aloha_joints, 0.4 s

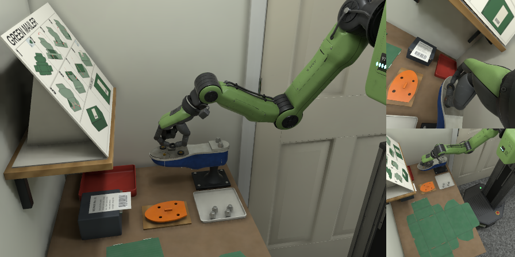R joints 18 18 101 -87 23, 557 -310 958, -3 -6 -100, 91 -42 0, 7, tips 18 31 107, 18 61 108, 6 44 65, -10 42 57. Torso joints 794. Base. Camera 775 568 1494, -27 -84 -46, -95 31 0
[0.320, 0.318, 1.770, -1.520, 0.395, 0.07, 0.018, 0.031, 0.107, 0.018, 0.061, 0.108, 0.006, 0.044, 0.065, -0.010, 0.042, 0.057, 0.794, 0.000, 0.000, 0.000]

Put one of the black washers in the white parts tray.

[0.118, 0.227, 2.010, -1.523, 0.321, 0.00, 0.018, 0.035, 0.104, 0.019, 0.055, 0.105, 0.006, 0.045, 0.063, -0.010, 0.043, 0.056, 0.794, 0.000, 0.000, 0.000]
